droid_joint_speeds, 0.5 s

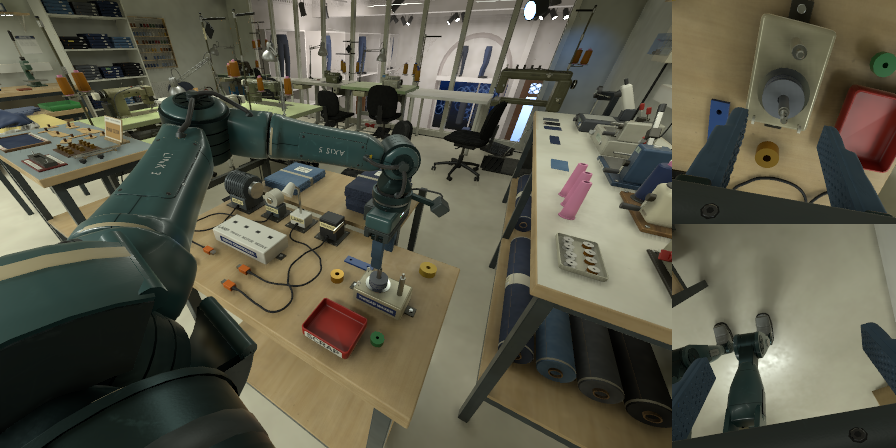R joints -26 120 24 118 -68 74 -142, 378 -332 181, 0 0 -100, 0 -100 0, 110. L joints 110 51 -115 101 -79 80 146, 467 262 135, -1 1 -100, -98 -18 1, 53. Torso joints 435. Base. Head 42 35. Camera 95 59 500, 61 55 -57, 67 -74 0

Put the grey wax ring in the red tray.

[0.00, 0.00, 0.00, 0.00, 0.00, 0.00, 0.00, 0.00, -0.12, 0.00, -0.04, 0.00, -0.09, -0.12, 0.02, 0.52, 0.000, 0.000, 0.000, 0.000, 0.00, 0.00]
